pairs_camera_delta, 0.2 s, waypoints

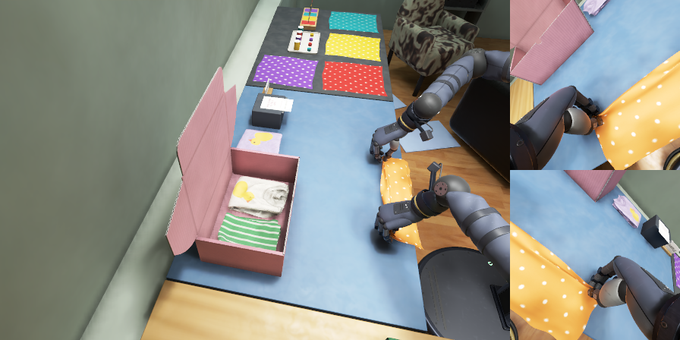R 432 -39 1076, 18 69 71, -98 3 22, 0, tips 15 40 124, 21 53 125, 5 53 126, -12 47 121, -28 49 109. L 377 167 887, 18 70 69, 95 7 -31, 0, tips 16 -40 125, 22 -54 126, 5 -52 125, -12 -47 122, -28 -49 109. Base. Camera 1588, -1 -68 -73

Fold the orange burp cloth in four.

R: position x=-1 y=-1 z=+1 thumb thumb_x=+4 thumb_y=+28 thumb_z=-14 index index_x=-1 index_y=-13 index_z=-6 middle middle_x=-1 middle_y=-8 middle_z=-4 ring ring_x=-1 ring_y=+5 ring_z=+1 little little_x=-1 little_y=+4 little_z=+1 | L: position x=-1 y=-1 z=-1 thumb thumb_x=+3 thumb_y=-31 thumb_z=-16 index index_x=-2 index_y=+18 index_z=-8 middle middle_x=+0 middle_y=+6 middle_z=-4 ring ring_x=-1 ring_y=-4 ring_z=+0 little little_x=-1 little_y=-4 little_z=+1 | base forward=+0 left=+0 turn_left=+0.0
